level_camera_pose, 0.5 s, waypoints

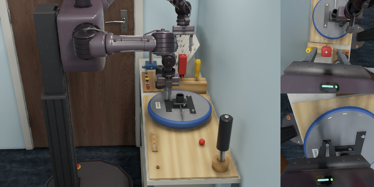R 132 955 1642, -1 100 0, 100 1 3, 10. L 221 770 1822, 1 94 -34, -100 0 -3, 67. Base. Camera 1035, 0 50 87, 100 0 0
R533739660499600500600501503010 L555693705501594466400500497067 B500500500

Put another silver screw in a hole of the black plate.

R533739660501600500600499503026 L555693705502594466400500496067 B499500500
